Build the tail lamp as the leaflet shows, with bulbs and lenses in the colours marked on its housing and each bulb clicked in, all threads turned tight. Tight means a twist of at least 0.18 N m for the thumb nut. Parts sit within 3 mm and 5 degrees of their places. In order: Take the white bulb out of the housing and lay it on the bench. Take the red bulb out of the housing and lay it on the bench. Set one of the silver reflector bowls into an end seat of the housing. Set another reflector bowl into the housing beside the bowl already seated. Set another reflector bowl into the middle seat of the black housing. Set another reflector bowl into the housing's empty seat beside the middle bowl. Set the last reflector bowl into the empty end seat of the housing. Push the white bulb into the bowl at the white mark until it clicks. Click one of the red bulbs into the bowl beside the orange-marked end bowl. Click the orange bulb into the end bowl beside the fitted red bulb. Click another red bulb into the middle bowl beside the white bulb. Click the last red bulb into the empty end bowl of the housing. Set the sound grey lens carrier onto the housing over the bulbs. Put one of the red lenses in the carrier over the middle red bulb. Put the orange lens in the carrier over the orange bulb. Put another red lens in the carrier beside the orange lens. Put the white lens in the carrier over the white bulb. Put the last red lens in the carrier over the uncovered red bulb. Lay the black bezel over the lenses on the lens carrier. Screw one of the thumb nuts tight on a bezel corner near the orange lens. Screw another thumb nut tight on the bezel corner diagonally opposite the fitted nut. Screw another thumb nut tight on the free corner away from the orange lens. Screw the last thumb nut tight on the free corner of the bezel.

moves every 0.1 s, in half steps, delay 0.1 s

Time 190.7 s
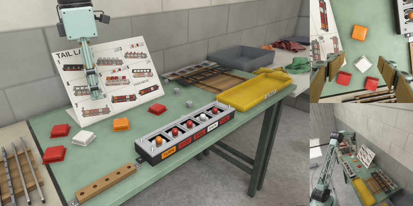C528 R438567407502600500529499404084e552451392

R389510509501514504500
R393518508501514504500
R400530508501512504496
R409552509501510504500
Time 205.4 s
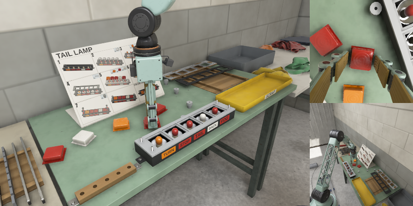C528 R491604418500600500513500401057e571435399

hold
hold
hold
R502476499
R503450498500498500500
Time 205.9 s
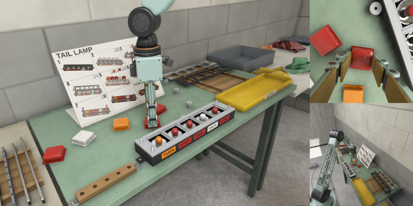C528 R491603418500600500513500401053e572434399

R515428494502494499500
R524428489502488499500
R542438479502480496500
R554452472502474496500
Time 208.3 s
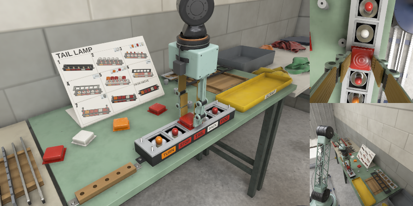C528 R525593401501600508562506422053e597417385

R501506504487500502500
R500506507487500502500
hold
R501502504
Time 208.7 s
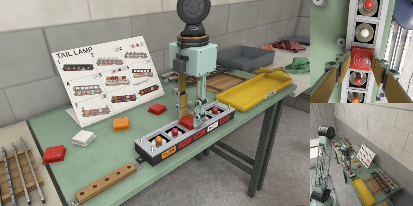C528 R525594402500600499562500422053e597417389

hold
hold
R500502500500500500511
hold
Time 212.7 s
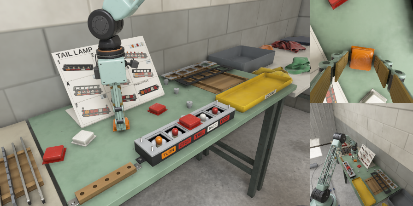C528 R462604417500600500519500402057e555449398

hold
hold
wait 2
R502474499
R505448496
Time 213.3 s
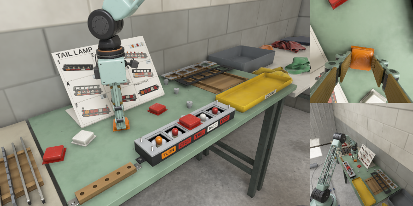C528 R462601417500600500519500402053e556448398

R516426485500494500500
R525430473500490497500
R542440456502484496500
R557454442504478495500
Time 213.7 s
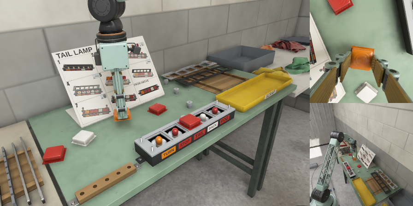C528 R467588412500600501525501403053e565439394

R568472431505474496500
R573486427504472495500
R575496423504472495500
R576500422504472495500
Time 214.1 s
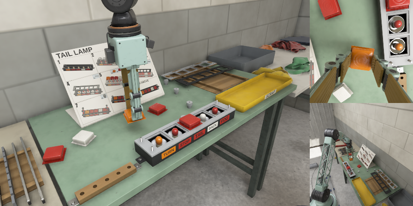C528 R482585397500600505544505410053e576429384

R575502420504470495500
R570508427504472495500
R555522443501478494500
R535532463499486496500
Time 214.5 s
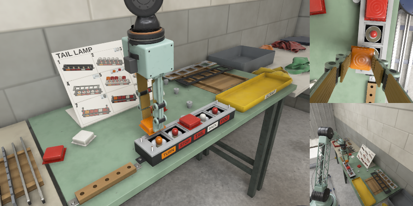C528 R496586382499600509560508421053e584423375

R516528485
hold
R500500500
hold
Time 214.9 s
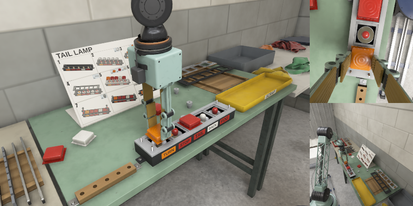C528 R498590380501600508563506422053e583424374

hold
hold
R500506500
R500514500
R500518500
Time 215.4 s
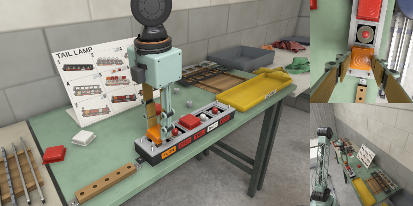C528 R498590380501600508563506422053e582425374

R500514500
R500508497
R500504493
R501504494496498501500
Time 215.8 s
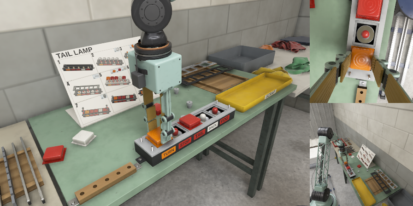C528 R498593380501600508563506422053e581426374

R500504500491500502500
R501506504487500502500
R500504503488500501500
R501504504493500500500
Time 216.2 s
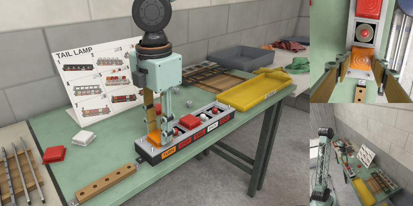C528 R498594380500600502563502422053e581426377

R501502504
hold
hold
hold
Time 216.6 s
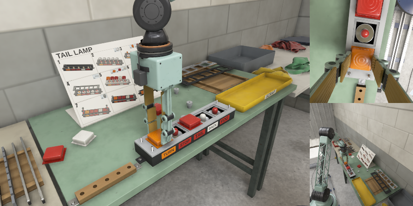C528 R498594380500600500563500422053e581425378

R500502500500500500511
hold
hold
hold
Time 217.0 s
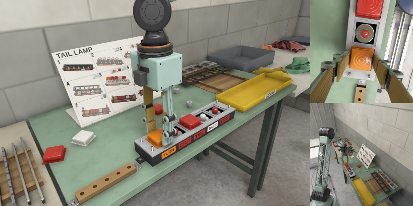C528 R498594381500600500563500422064e581426378

R497484500
R493458500
R473444498500504500500
R438452497500510500503
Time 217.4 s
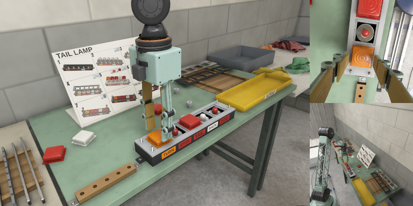C528 R496587380499600500562500422064e584424378

R406472496499514498504
R392488496499516498500
R386498496500518500503
R384504495501518502500
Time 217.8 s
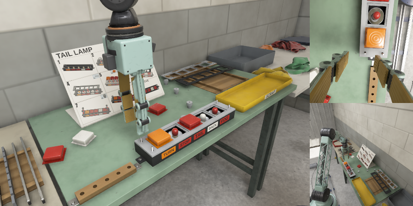C528 R475583379501600500553499415070e572432378

R384504495501516504503
R382502497501516504500
R384502495501518504500
R381504495501518504500
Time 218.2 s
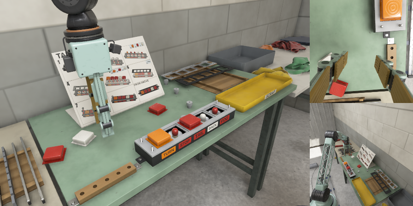C528 R452583378502600500542499409073e556446377

R384506495499518506504
R382506497499518506500
R385518497501518504500
R388534497501516504500
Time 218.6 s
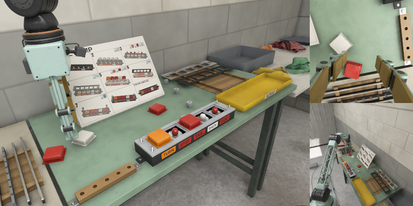C528 R428583377502600500530499405077e539465376

R410552498501512504500
R442560499499508506500
R472552499500504507503
R488528501
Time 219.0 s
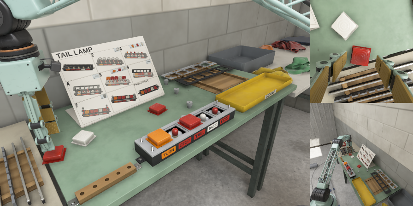C528 R415594377502600500524500403077e529482376

R497506500
R500500500500500503500
hold
hold
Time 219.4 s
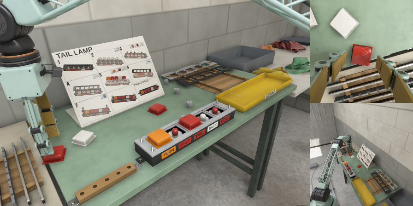C528 R415595377500600500524500403080e529481376

hold
R498520501500502500494
R498538501
R498548501500502500500
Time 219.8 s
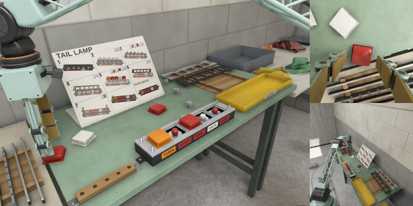C528 R415599377500600500523500403074e528483376

R500536500
R500520500
hold
hold
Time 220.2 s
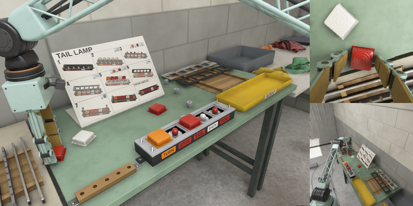C528 R415604377500600500522500403074e527484376

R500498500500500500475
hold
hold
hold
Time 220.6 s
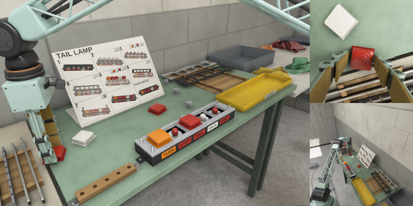C528 R415604377500600500522500403056e527484376

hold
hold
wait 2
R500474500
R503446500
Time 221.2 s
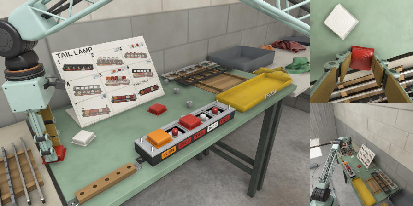C528 R414603377500600500522500403053e528484376

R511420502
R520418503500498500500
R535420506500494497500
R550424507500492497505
